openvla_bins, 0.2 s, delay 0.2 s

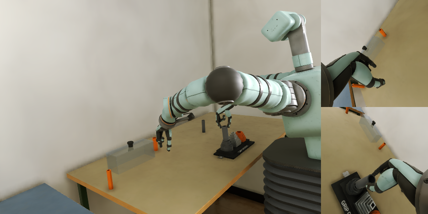R 311 92 1233, 15 98 10, -92 10 39, 13, tips 13 21 104, 13 56 105, 6 37 53. L 16 157 1004, 8 97 21, 55 13 -82, 26, tips 12 -13 104, 13 -66 106, 5 -37 62. Base. Camera 507, -8 -98 -20

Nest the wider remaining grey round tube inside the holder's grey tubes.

128 128 127 129 128 129 0 128 128 128 128 128 128 128 128 128 128 128 128 128 128 128 81 128 128 128 128 128 128 128 128 128 128 128 128
